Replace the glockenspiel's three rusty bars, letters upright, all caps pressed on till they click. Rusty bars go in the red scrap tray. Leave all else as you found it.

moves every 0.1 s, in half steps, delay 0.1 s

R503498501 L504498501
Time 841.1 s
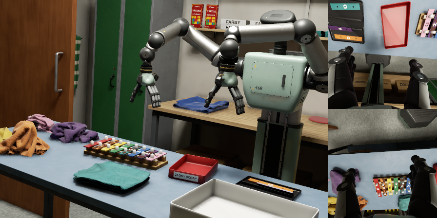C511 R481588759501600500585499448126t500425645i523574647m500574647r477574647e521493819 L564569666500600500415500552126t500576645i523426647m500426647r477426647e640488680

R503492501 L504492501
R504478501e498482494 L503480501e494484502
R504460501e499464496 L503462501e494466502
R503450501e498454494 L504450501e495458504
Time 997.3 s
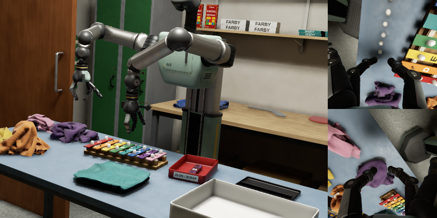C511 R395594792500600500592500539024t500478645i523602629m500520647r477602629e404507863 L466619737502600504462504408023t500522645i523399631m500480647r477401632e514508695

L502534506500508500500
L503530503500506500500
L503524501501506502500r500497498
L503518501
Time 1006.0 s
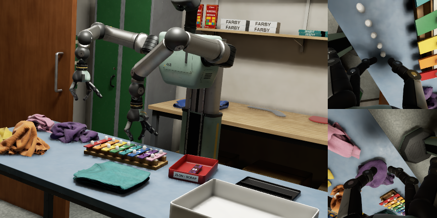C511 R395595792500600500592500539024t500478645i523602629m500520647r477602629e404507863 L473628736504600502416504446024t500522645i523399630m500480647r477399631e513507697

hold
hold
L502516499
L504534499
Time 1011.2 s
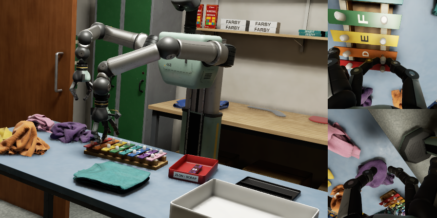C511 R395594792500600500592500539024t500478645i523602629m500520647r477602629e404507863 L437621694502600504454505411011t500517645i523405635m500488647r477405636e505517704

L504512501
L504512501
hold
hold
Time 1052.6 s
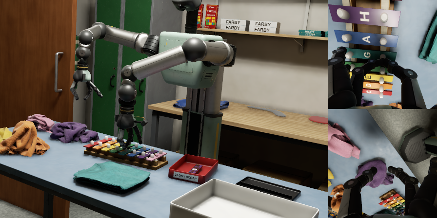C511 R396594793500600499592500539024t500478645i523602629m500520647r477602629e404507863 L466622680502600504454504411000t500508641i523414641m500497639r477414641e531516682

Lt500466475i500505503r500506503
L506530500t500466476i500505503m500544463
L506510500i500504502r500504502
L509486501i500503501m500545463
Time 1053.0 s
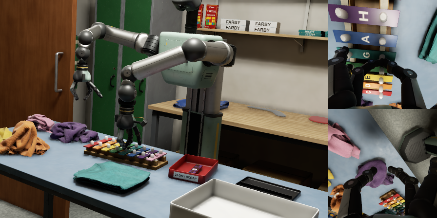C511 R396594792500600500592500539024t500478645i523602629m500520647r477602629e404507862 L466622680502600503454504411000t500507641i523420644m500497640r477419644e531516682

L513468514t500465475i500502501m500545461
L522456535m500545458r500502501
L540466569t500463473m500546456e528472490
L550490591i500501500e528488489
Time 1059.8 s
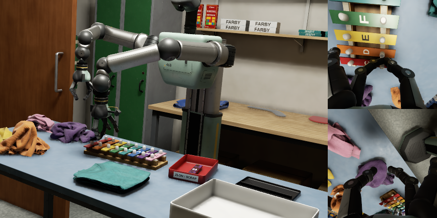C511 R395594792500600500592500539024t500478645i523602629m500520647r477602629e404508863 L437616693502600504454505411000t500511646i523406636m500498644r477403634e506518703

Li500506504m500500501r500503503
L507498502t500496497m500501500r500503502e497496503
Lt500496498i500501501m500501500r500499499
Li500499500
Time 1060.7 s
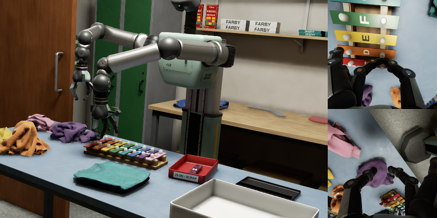C511 R395594792500600500592500539024t500478645i523602629m500520647r477602629e404508863 L437616694502600504454505411000t500511645i523410639m500496645r477408638e506517702

L537450536t500523500i500489492m500473502r500496496
L548440549m500477501r500495496
L552436554
L549438551t500506500i500498498r500497498
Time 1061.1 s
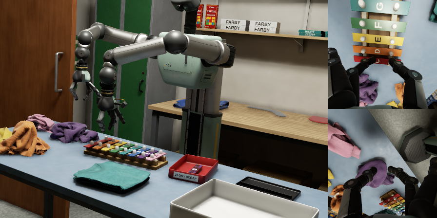C511 R395594792500600500592500539024t500478645i523602629m500520647r477602629e404508863 L444606701502600504454504411036t500527645i523399631m500474647r477403634e514508696

L539450542m500498500r500496496
L529466528i500498498
L515484514m500501500
Lt500499500
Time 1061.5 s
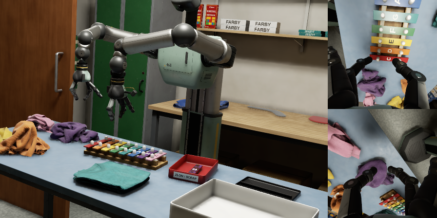C511 R395594792500600500592500539024t500478645i523602629m500520647r477602629e404508863 L452596709502600504454504411047t500533645i523399631m500468647r477399631e521501692

hold
hold
hold
hold
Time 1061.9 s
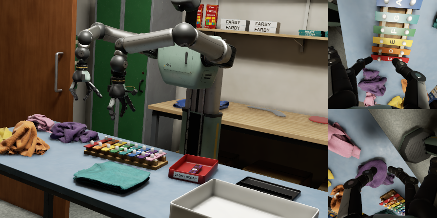C511 R395594792500600500592500539024t500478645i523602629m500520647r477602629e404508863 L453596710502600504454505411046t500532645i523399631m500469647r477398629e521501692

hold
hold
hold
hold
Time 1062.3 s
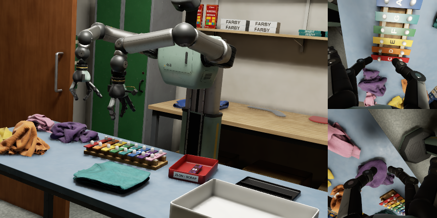C511 R395594792500600500592500539024t500478645i523602629m500520647r477602629e404508863 L453596710502600504454505411045t500532645i523399631m500469647r477398629e521501692

hold
hold
hold
hold
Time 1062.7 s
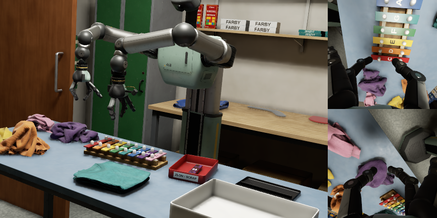C511 R395594792500600500592500539024t500478645i523602629m500520647r477602629e404508863 L453596710502600504454505411045t500532645i523399631m500469647r477398629e521501692

done
